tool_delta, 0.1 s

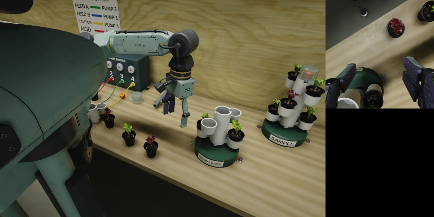R 42 416 553, -6 100 -4, -52 0 86, 80. Base. Camera 606, 0 57 82, 100 1 0

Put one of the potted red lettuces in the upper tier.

R541519533500505500500 B500500500
